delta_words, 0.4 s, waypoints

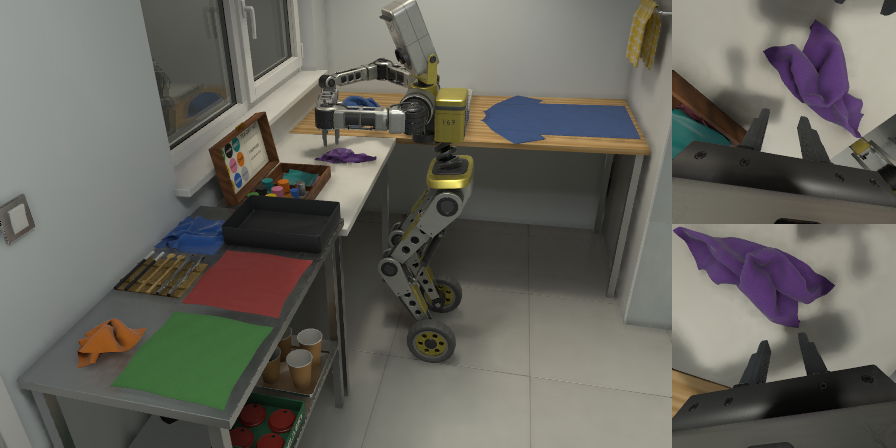R -64 849 2447, 3 100 -9, -94 0 -35, 40. L -66 850 2293, -3 99 11, 95 0 30, 40. Base. Camera 959, -3 48 88, 100 5 0

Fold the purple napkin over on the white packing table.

R left 31 up 1 away 37 tipaway 1 cw 17 open 3 L left 66 up 2 near 4 tipnear 1 cw 19 B500500500
